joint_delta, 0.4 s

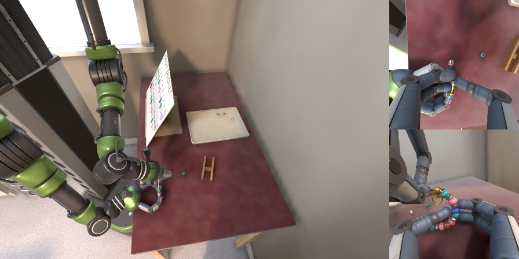R joints 14 0 33 99 -87 -51, 438 -105 33, 89 45 -4, 45 -89 -11, 11, tips 0 -14 129, 12 14 131, -12 14 130. L joints -55 13 70 -50 -89 -97, 411 -70 77, 3 25 -97, 88 46 15, 0, tips 0 9 130, 12 -6 130, -12 -10 131. Torso joints 755. Base. Camera 625 -303 732, -20 61 -77, 94 35 2

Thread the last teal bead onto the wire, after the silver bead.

R498490523495510508499t500500500i500498499m500500500 L497519469493491489499t500498499i500500500m500504498 B500500500
